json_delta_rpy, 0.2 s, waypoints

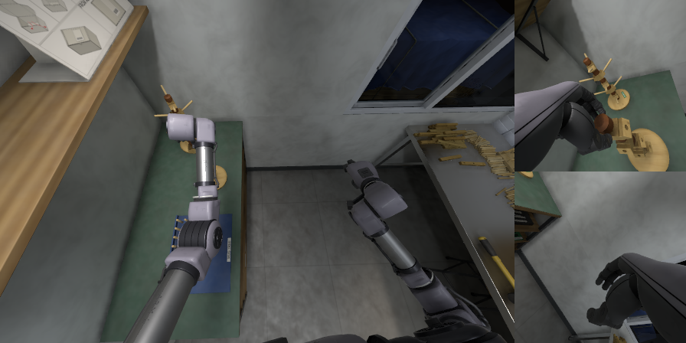R 418 -435 350, 19 -39 -90, 98 6 18, 43, tips 15 18 124, 23 76 125, 5 76 125, -11 40 66, -27 38 59. L 692 161 383, 0 -1 -100, -91 -42 1, 34, tips 15 -22 124, 23 -71 126, 5 -71 125, -11 -40 65, -27 -38 59. Base. Camera 221 -13 964, 43 -9 -90, -21 -98 0

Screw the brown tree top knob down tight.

{"right": {"position": {"x": 0.2, "y": 0.2, "z": -0.6}, "rotation": {"roll": 0.1, "pitch": 0.0, "yaw": 0.0}, "grip": 0.46, "thumb": {"thumb_x": -0.1, "thumb_y": 0.1, "thumb_z": 0.0}, "index": {"index_x": 0.3, "index_y": -0.4, "index_z": -0.2}, "ring": {"ring_x": -0.3, "ring_y": -0.2, "ring_z": -1.3}, "little": {"little_x": -0.3, "little_y": -0.1, "little_z": 0.1}}, "left": {"position": {"x": 0.7, "y": -1.0, "z": 0.0}, "rotation": {"roll": 0.7, "pitch": 0.2, "yaw": 28.5}, "grip": 0.28, "thumb": {"thumb_x": 0.0, "thumb_y": -5.0, "thumb_z": 0.0}, "index": {"index_x": -1.0, "index_y": 6.0, "index_z": 0.0}, "middle": {"middle_x": 0.0, "middle_y": 5.0, "middle_z": 0.0}, "ring": {"ring_x": -0.2, "ring_y": 0.1, "ring_z": 0.1}, "little": {"little_x": -0.3, "little_y": 0.1, "little_z": 0.2}}, "base": {"forward": -0.1, "left": 0.0, "turn_left": 0.0}}
